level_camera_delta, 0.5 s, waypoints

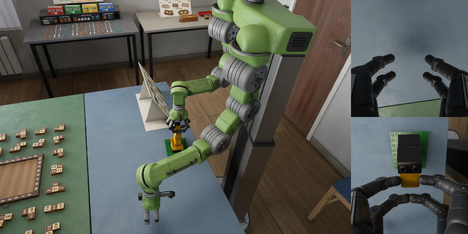R 36 908 953, 1 100 -6, 99 0 16, 26, tips 18 -20 129, 18 22 129, -18 6 130, -18 -6 130. L -73 957 516, 0 100 1, 6 1 -100, 54, tips 19 35 146, 18 -35 146, -18 -35 147, -18 35 146. Base. Camera 1074, 2 65 76, 100 -2 0

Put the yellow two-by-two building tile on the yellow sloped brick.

R501499501500499499485t500500500i500499500m500499500r500501500 L499500500500500500501t500500500i500500500m500500500r500500500 B500500500
